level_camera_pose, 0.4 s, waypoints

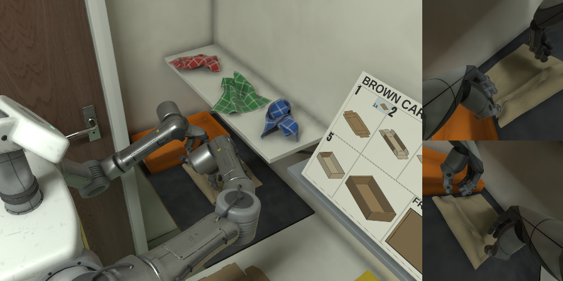R 22 1038 1022, 1 100 2, 57 -2 82, 26, tips 15 29 135, 25 71 135, 7 71 135, -11 72 132. L -62 1038 1171, -8 100 -4, -87 -9 -49, 26, tips 15 -30 134, 25 -72 136, 7 -72 136, -11 -72 131. Base. Camera 1108, 0 64 77, 100 1 0
R505759506501600502557498582026t500500500i500500500m500500500r500500500 L484759543492600496413491451026t500500500i500500500m500500500r500500500 B500500500

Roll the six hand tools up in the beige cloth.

R504755492506600507561491579026t500501499 L479755537507600504413508451026
